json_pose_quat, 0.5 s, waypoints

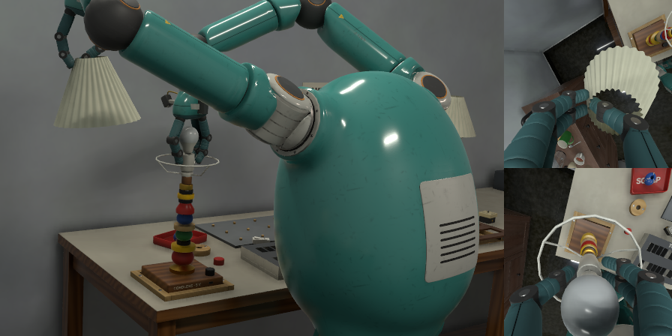R 368 152 295, 1 0 -100, 19 -98 0, 36, tips 0 -27 146, 12 27 147, -12 26 147. L 390 424 502, 13 17 -98, -61 -76 -22, 0, tips 0 8 145, 12 -6 147, -12 -6 147. Base. Camera -885 1181 601, 70 -69 -19, -69 -72 7
{"right": {"position": [0.368, 0.152, 0.295], "rotation": [0.001, -0.996, -0.094, -0.003], "gripper": 0.036, "thumb": [0.000, -0.027, 0.146], "index": [0.012, 0.027, 0.147], "middle": [-0.012, 0.026, 0.147]}, "left": {"position": [0.390, 0.424, 0.502], "rotation": [0.103, -0.938, 0.329, -0.033], "gripper": 0.000, "thumb": [0.000, 0.008, 0.145], "index": [0.012, -0.006, 0.147], "middle": [-0.012, -0.006, 0.147]}, "base": [0.000, 0.000, 0.000]}

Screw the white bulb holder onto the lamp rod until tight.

{"right": {"position": [0.366, 0.152, 0.296], "rotation": [0.001, -0.905, -0.425, -0.002], "index": [0.012, 0.026, 0.147]}, "left": {"position": [0.391, 0.424, 0.502], "thumb": [0.000, 0.001, 0.142], "index": [0.012, 0.000, 0.144], "middle": [-0.012, 0.000, 0.144]}}
